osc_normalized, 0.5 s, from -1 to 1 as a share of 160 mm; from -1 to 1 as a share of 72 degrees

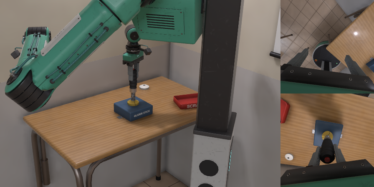R 320 -407 194, -1 0 -100, 23 97 0, 37. L 492 89 294, 0 0 -100, 0 -100 0, 110. Base. Camera -243 1207 869, 28 -87 -41, -95 -31 1

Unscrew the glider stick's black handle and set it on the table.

[-0.001, -0.008, 0.007, -0.005, -0.003, 0.804, 0.51, 0.001, -0.003, 0.000, 0.000, 0.000, 0.000, -1.00, 0.000, 0.000, 0.000]
